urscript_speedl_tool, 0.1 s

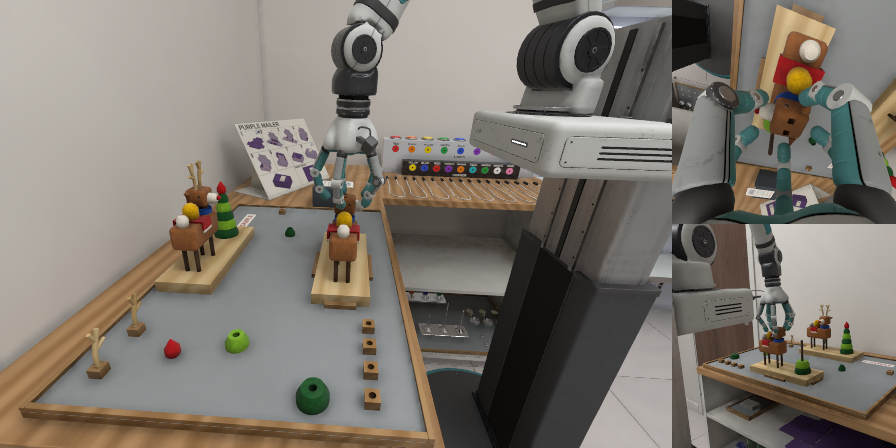R 30 185 593, -1 100 6, -77 -4 64, 67, tips 0 -41 147, 39 -13 147, 25 34 147, -24 33 147, -39 -12 147. Base. Camera 1249, 1 39 92, 100 -3 0

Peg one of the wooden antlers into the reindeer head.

speedl(in_tool([0.028, 0.047, -0.081, 0.04, 0.08, -0.35]), a=5)
rq_move(159)
set_thumb([0.000, 0.030, 0.000])
set_index([-0.040, 0.010, 0.000])
set_middle([-0.018, -0.028, -0.002])
set_ring([0.022, -0.027, 0.000])
set_little([0.039, 0.010, 0.000])
set_base([0.000, 0.000, 0.00])
